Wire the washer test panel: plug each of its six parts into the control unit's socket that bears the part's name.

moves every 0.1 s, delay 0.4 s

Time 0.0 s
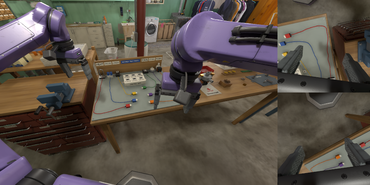C544 R526569300500600500401500517094e595521253 L426566345500600500401500516094e385540277

hold
B502500495
B507500483
B514500466
R502501502 L503501503 B521499451
B526499439
R503501502 B529498431
R502500500 L502499501 B530498428
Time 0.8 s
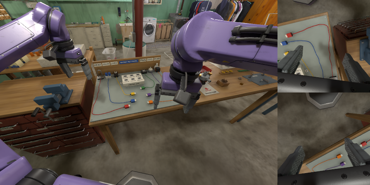C543 R526569301500600500401500517094e596521254 L426566345501600500401501516094e386540278

B530498429
L501499499 B528498436
B524499445
B518499459
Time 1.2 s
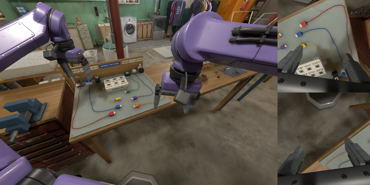C544 R526569300500600500401500517094e596521253 L426566345500600500401500516094e386540277

L498499497 B511500475
B504500491
R497499498 L497499496 B502500507
B504500521
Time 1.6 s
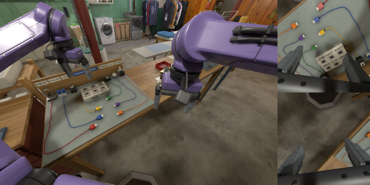C544 R526569300500600500401500517094e595521252 L426566345500600500401500516094e385539276

B508500534
L498501502 B511500545
B513500556
B515501565
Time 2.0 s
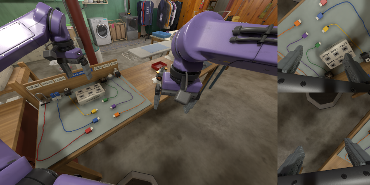C543 R526569301500600500401500517094e595521254 L426565345500600500401500516094e385540278

B517501572
B519501576
R499500501 B519501578
B519501580
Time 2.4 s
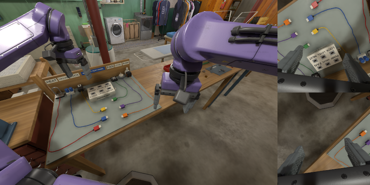C544 R526569300500600500401500517094e595521253 L425566344500600500401500516094e385540277

L499500499 B519501579
B518501576
B517501571
B515501563
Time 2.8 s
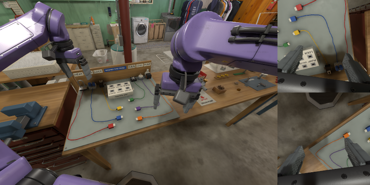C544 R526569300500600500401500517094e595521253 L425566344500600500401500516094e385540276

L501499500 B513501553
R501500499 B510500542
L502499500 B507500530
B504500518
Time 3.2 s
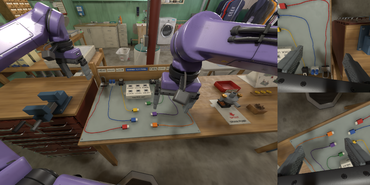C544 R526569300500600500401500517094e595521253 L425566344500600500401500516094e385540276

hold
R502499499 L502500500
hold
L501500500
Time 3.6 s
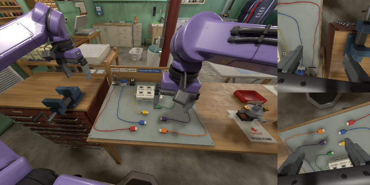C544 R526569300500600500401500517094e595521253 L425566344500600500401500516094e386540277

hold
hold
hold
R503507505498504502500
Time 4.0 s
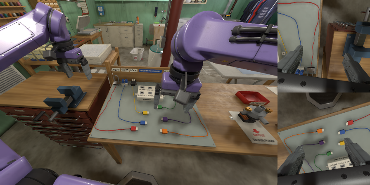C544 R526569300500600500401500517094e595521253 L426566345500600500401500516094e385540277

R506516512496508505500
R511528523492515509500
R515537531490520512500
R518545538488524515500e521531521
R520548541487526516500e522536522
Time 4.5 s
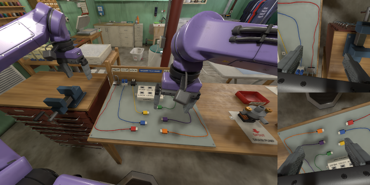C544 R527570301499600499402499519094e596522254 L426566345500600500401500516094e386540277

R520550543486527517500e520539522
R520550543486527517493e517538520
R519548542486528517500e515538518
R517544540486528517480
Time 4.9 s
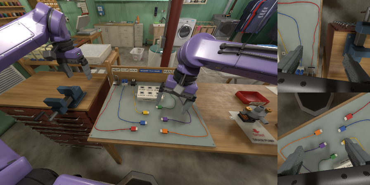C544 R531583312483598489410489542094e602531261 L426566345500600500401500516094e386540277

R515538536486530518500
R512533533485531519481
R511530531485532519500
R510528530485531519487
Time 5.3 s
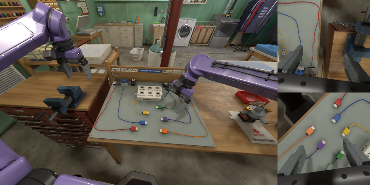C544 R538600326459589481431483571073e607544267 L426566345500600500401500516094e385540277

R510525528486529518500
R509522525487526516494
R507517520490520513500
R505512515493515509500e505517500
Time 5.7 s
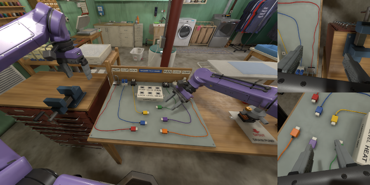C544 R542611338435574486465487593038e610555270 L426566345500600500401500516094e385540277

R503506509e504512499
R501502504499504502500e503506498
hold
hold
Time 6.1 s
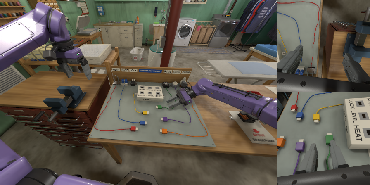C544 R545619346420560497495498600031e612562271 L426566345500600500401500516094e385540277

R500500500500500500500
R499501500
R491507500
R482513500
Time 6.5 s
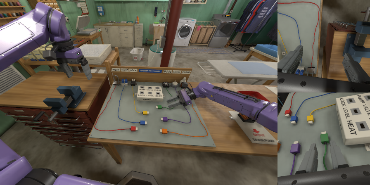C544 R546620348418557500500500600031e613564271 L426566345500600500401500516094e386540277

R474518501500499500500
R473519501
R477516501
R483512500
R489507499
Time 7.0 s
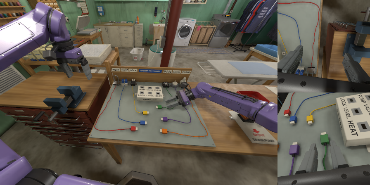C544 R542623348418557500500500600031e611565273 L426566345500600500401500516094e385540277

R494503499
R497500500
R499500500500500500469
hold
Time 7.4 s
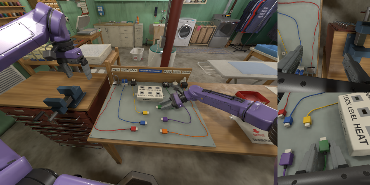C544 R534628348418557499499500600031e609567276 L426566345500600500401500516094e386540277

hold
hold
hold
hold
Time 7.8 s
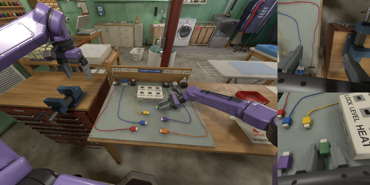C544 R533629348418557499499500600031e608567276 L426566345500600500401500516094e386540277

R500497500
R500487501502498497500
R500476501505495494500
R499470504510490489500
R499471506514486485500
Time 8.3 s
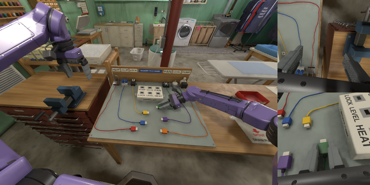C544 R533629348418557499499500600023e608567276 L426566345500600500401500516094e386540277

R499477510518482481500e482476507
R499482512520480478500
R499486514521478477500
R499487517522478476500
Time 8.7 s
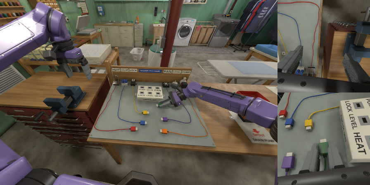C544 R533621349423564498492493599023e606559276 L426566345500600500401500516094e385540277

R498488519523478476500
R499489521523478476500
R500491524523478476500
R501492527523478476500e474487507
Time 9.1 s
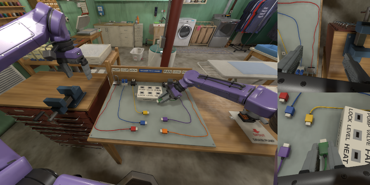C544 R533615353442582499464476590023e598551279 L426566345500600500401500516094e385540277

R502494531523478475500e475491507
R503496535523478475500
R504498539523478476500
R504499541523478476500
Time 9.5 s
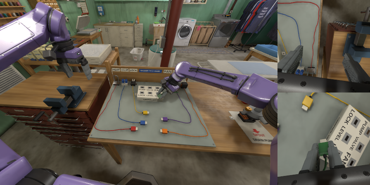C544 R533611360466594511434468569023e589544282 L426566345500600500401500516094e386540277

R504500541522479477500
R504501539521480478500
R503502532517483482500
R502503525514486486500e492505505
